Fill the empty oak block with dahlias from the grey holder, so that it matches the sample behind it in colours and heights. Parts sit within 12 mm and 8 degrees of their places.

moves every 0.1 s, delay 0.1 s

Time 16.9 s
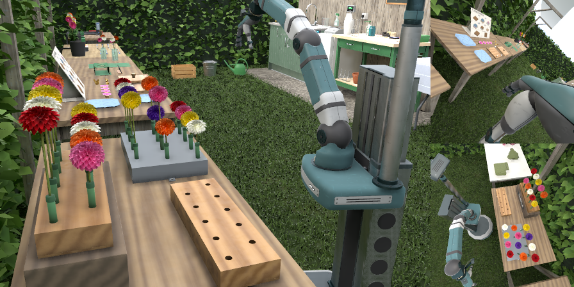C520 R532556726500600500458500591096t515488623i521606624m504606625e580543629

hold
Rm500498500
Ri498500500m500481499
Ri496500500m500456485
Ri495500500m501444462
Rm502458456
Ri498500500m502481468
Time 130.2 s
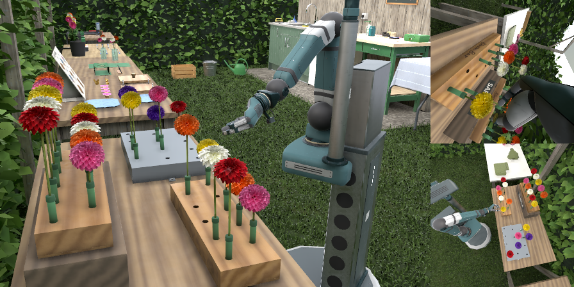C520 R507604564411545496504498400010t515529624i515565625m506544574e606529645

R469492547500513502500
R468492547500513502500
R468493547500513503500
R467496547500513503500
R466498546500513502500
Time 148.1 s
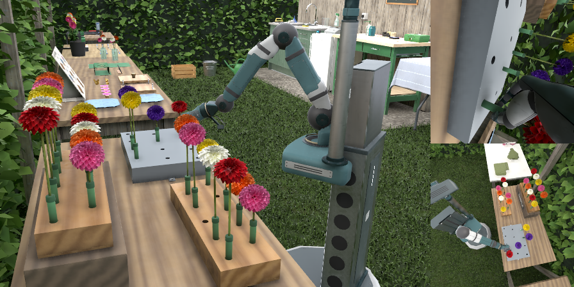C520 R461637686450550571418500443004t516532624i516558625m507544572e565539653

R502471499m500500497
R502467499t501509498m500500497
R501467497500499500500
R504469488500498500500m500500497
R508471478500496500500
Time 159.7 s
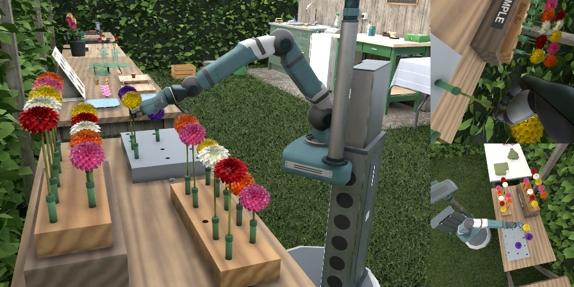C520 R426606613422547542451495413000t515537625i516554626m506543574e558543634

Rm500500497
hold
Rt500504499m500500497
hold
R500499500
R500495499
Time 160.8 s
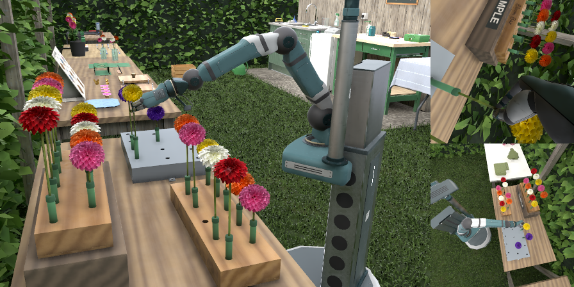C520 R427600613422547541451495413000t515537625i517553626m506543568e561541634

R506470490500498500500
R512473481500497500500
R519474471500495500500
R524475464500493500500
R527478458500492500500
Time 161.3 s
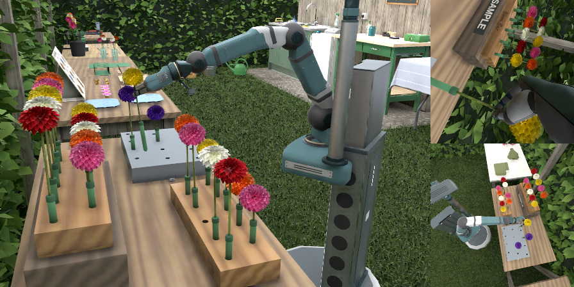C520 R431584606420547538454495411000t515537625i517553626m506543568e569537634

R528483455500491500500
R526489453500491500500
R524491450500491500500
R521493448500491500500
R518494446500491500500
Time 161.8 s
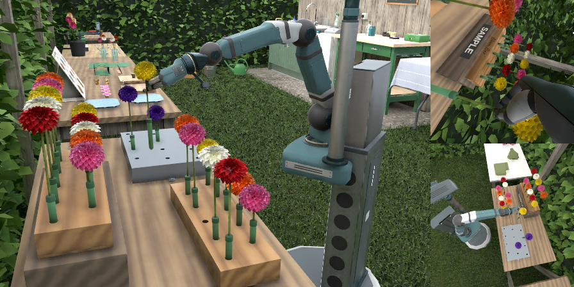C520 R444575582415547525469495405000t515537625i517553626m506543568e576535631

R516494445500491500500
R515495445500491500500
R515494445500491500500
R515493446500491500500
R516492446499492500500
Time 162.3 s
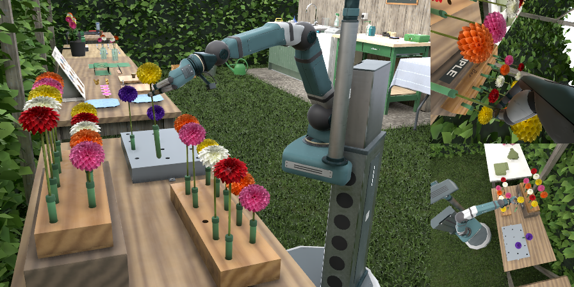C520 R453571550412547509487495401000t515537625i517553626m506543568e574537623

R516490446499492500500
R517489447500492500500
R519488448500492501500
R523487449500492501500
R527488453500492500500t501505498
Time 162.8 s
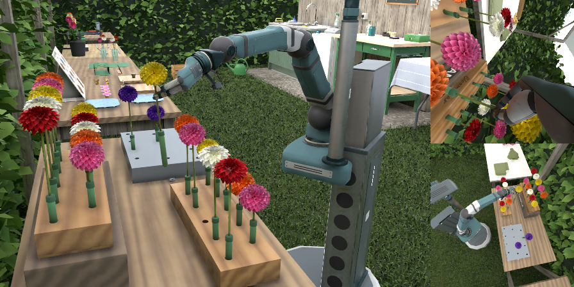C520 R461566521412547496502495400000t515537625i517553626m506543568e570543612

R531492460500493500500
R535496469499493500500
R541503478499493500500
R545509486500493500500
R541513493500494500500
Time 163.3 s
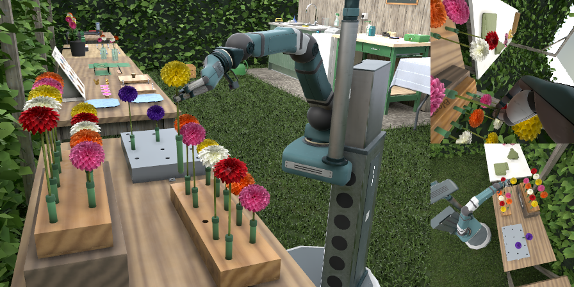C520 R476562502413547485515495401000t515538624i517553626m506543568e573544606

R533516497500496500500
R521515499500497500500
R511511499
R504506500
hold
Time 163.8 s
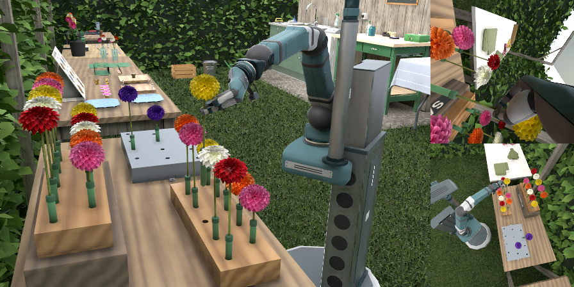C520 R493570499414546477523495403000t516538624i517553626m506543568e581539610

hold
hold
hold
hold
hold
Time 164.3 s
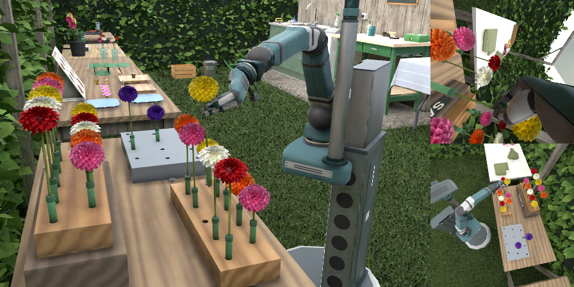C520 R493571499415547477523495403000t515538624i517553626m506543568e581539611

hold
R500506498
R499512496
R498518495
R498520495500500500500
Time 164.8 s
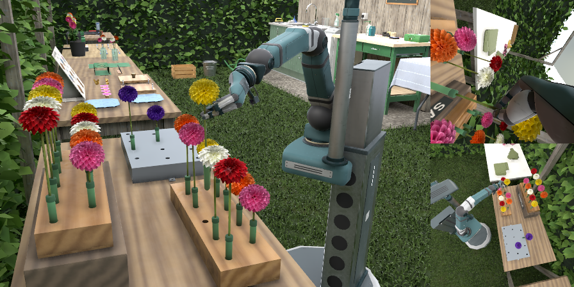C520 R493573498415547477523495403000t516538624i517553626m506543568e580540610

R498521495
R498522495
R499523495
R499521495
R499518495
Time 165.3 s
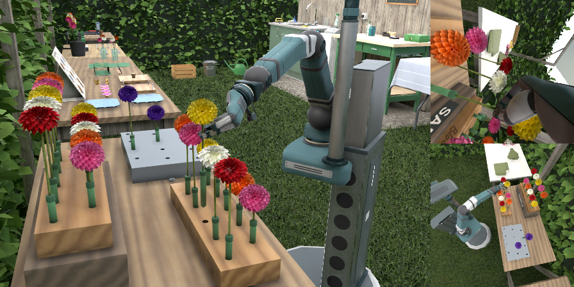C520 R492585495415547477523495403000t515538624i517553626m506543568e578542606

R499515495500500500500
R499513497
R500511499
R500509500
R501507500
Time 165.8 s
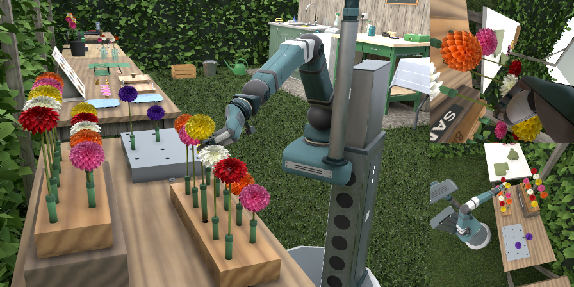C520 R491593493415547477524495403000t516538624i517553626m506543568e576545603

hold
hold
hold
hold
Rt502504499
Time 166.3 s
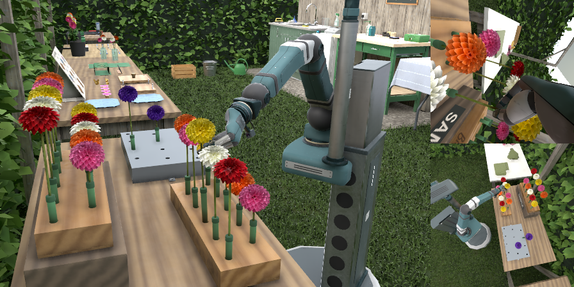C520 R491595493415547477524495403000t516538624i517553626m506543568e576545603

hold
hold
R502504503
R503508505
R503510507
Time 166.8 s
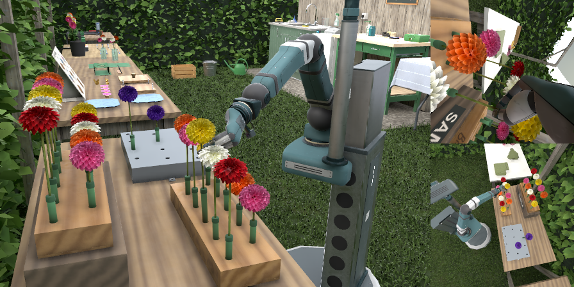C520 R491596494415547477524495403000t516537624i517553626m506543568e576545603

R503511508
R504515509
R503519509
R502517506
R501512503
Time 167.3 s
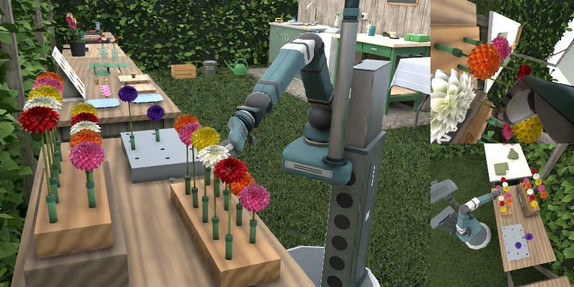C520 R493603498415547477523495403000t517537624i517553626m506543568e577544604

R500505501500500500500t499504499
R500501501
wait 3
Rt500502499i500497499
Rt501500500i500499500
Rt500498500i500502500
Rt500496500i500504500
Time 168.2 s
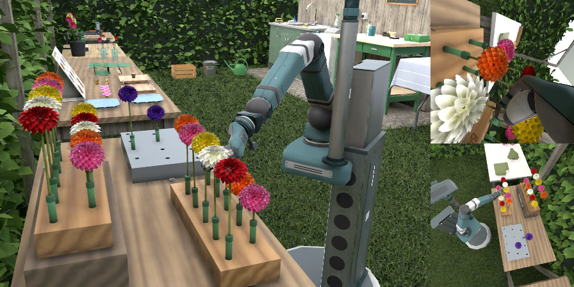C520 R494607499415547477523495403000t515537624i516553626m506543568e576544604

Rt500492500i499514501m500500502
Rt500494500i499509499
Rt500498500i499505499m500499503
Rm500499503
R503499501t500498500i500502500m500500502
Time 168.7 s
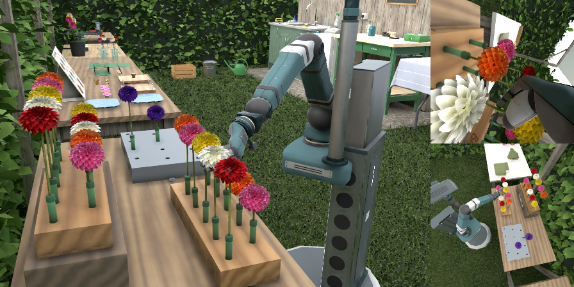C520 R494607499415547477523495403008t515530624i516563626m506543570e576544604

R508496503500499500500m500500502
R516491505500498500500i500502500m500501502
R525484508500497500500
R533477512500496500500t500494500i500507500
R539470515500496500500
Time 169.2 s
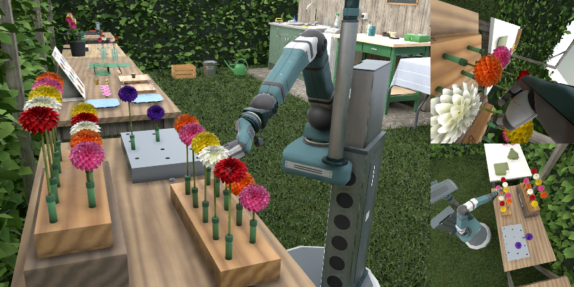C520 R499604500415547476525495403011t515528624i516565625m506543574e580540608

R540468516500496500500
R537469515500496500500i499502500
R530475512500496499500
R520483508
R511491503
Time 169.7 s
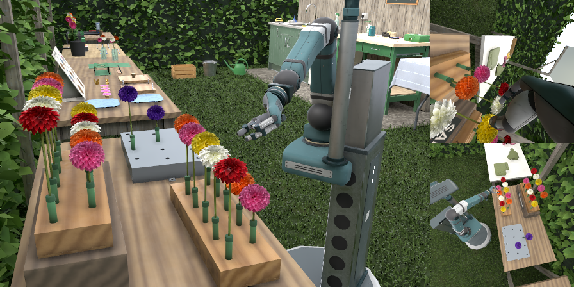C520 R520587508417546468533495406020t515523624i515572625m506544574e593532624

R505497501501499500500
hold
R500500500500500500500
hold
hold
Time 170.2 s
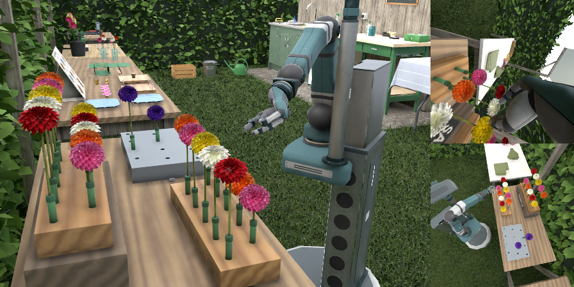C520 R523585509418547468534495406020t515522624i515572625m506544574e595531626

hold
hold
hold
hold
hold
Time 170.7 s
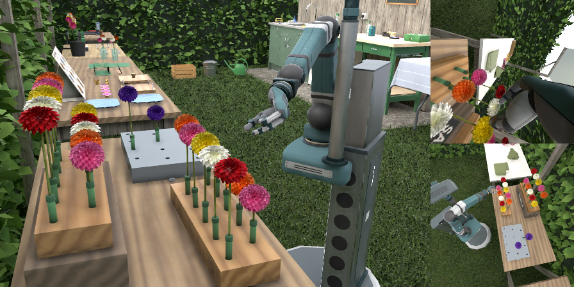C520 R523585509418547468534495406020t515522624i515572625m506544574e595531626

hold
hold
hold
hold
hold
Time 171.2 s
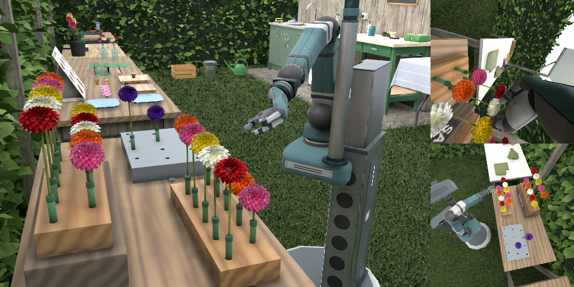C520 R523585509418547468534495406020t515522624i515572625m506544574e595531626

done
